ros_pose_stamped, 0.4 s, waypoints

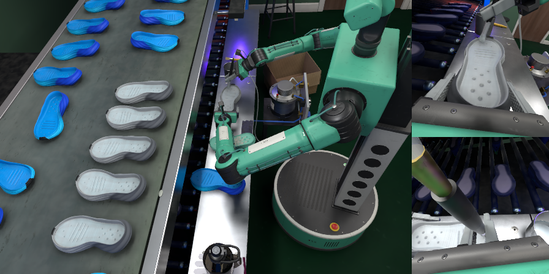R 646 -192 803, 75 32 -59, 40 -92 1, 15. L 595 -47 721, 24 -88 -40, -96 -26 -1, 97. Base. Camera 151 981 1920, 32 -53 -78, -92 -38 -11
right_pose: {position: {x: 0.6456, y: -0.1922, z: 0.8025}, orientation: {x: -0.872, y: -0.182, z: -0.446, w: 0.089}}
right_gripper: {position: 0.0146}
left_pose: {position: {x: 0.5949, y: -0.0468, z: 0.7214}, orientation: {x: 0.665, y: -0.510, z: 0.435, w: 0.330}}
left_gripper: {position: 0.0967}
base: {forward: 0.0000, left: 0.0000, turn_left: 0.000}

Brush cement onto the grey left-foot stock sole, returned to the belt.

right_pose: {position: {x: 0.5869, y: -0.1553, z: 0.7997}, orientation: {x: -0.874, y: -0.184, z: -0.442, w: 0.082}}
right_gripper: {position: 0.0003}
left_pose: {position: {x: 0.5946, y: -0.0464, z: 0.7214}, orientation: {x: 0.665, y: -0.508, z: 0.437, w: 0.330}}
left_gripper: {position: 0.0912}
base: {forward: -0.0001, left: 0.0000, turn_left: 0.000}
